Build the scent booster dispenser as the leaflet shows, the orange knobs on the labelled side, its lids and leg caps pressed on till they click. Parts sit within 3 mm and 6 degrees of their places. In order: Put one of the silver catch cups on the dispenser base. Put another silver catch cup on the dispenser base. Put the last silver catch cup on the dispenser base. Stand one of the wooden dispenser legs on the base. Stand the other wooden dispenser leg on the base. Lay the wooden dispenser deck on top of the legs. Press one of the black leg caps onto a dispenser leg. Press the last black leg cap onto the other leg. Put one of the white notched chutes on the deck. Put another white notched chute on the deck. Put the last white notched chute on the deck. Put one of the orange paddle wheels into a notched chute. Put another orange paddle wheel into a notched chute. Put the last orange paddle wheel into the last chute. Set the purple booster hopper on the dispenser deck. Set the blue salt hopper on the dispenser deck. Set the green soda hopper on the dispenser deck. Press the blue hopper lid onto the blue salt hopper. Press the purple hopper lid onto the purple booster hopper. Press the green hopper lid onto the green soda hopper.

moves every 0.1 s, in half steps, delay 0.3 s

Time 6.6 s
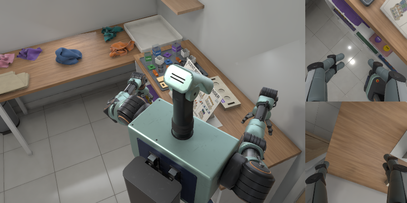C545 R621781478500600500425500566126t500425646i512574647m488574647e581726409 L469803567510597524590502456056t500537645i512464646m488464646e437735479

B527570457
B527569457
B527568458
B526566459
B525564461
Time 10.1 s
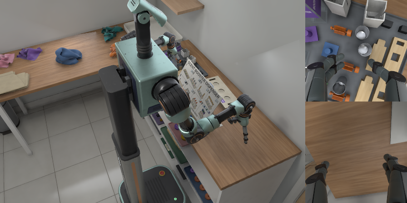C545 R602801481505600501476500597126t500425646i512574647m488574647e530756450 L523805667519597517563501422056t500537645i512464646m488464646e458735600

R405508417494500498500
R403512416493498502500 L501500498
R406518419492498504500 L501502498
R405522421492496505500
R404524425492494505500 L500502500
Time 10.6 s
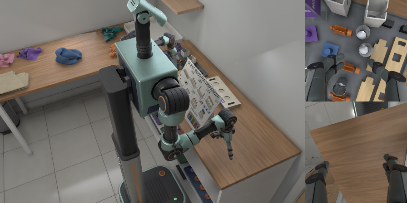C545 R577803458508600497478505597126t500425646i512574647m488574647e503762431 L523806668519597517563502422056t500537645i512464646m488464646e459735599

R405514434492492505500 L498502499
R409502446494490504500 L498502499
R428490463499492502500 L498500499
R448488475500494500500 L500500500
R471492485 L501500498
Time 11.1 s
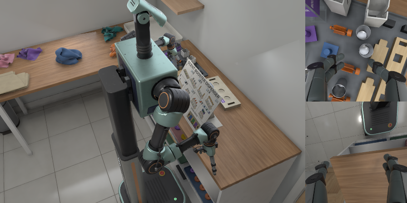C545 R552808439505599490472511595126t500425646i512574647m488574647e480755410 L523807668519597517563502422056t500537645i512464646m488464646e460735599

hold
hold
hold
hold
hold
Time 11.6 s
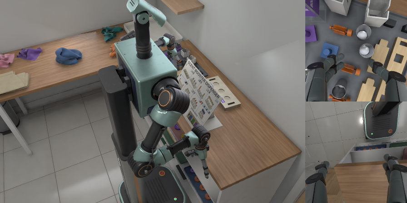C545 R542806435505599490469511594126t500425646i512574647m488574647e470747403 L523808668519597517563502422056t500537645i512464646m488464646e461735599

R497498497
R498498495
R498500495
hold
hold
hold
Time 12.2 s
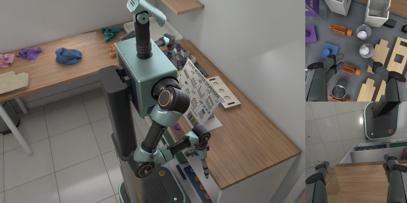C545 R542806434505599490469511594126t500425646i512574647m488574647e470747402 L523808668519597517563502422056t500537645i512464646m488464646e461735599

L512488490
L526480480
L534480476
L531488479
L522502487501502498500
L510514497
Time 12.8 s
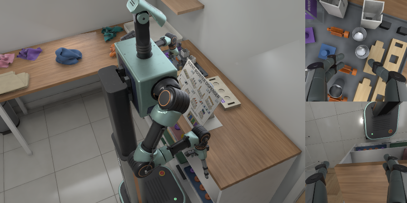C545 R542806434505599490469511594126t500425646i512574647m488574647e470747402 L527806666519597517563502422056t500537645i512464646m488464646e462736599

L502512501
hold
hold
hold
L502510501
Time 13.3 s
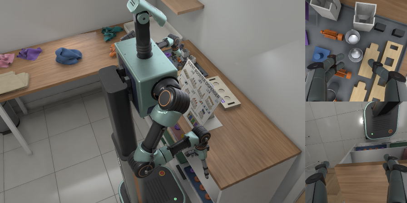C545 R542806434505599490469511594126t500425646i512574647m488574647e470747402 L531808664520597517562501422056t500537645i512464646m488464646e465737597

L506524502
L507534505
L507536505
L505532504
L503524503t500496500i500504500m500504500
L502514501t500488500i500512500m500512500
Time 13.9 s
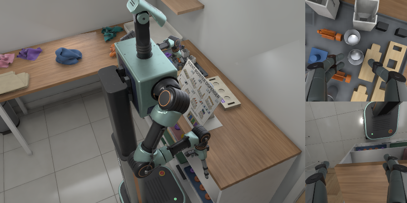C545 R542806434505599490469511594126t500425646i512574647m488574647e470747402 L532812665520597517562501421056t500537645i512464646m488464646e470737596

L503508499t500488500
L501504498t500488500i500512500m500512500
Lt500498500i500501500m500501500
Lt500495498i500503499m500503499
Lt500490496i500507497m500507497
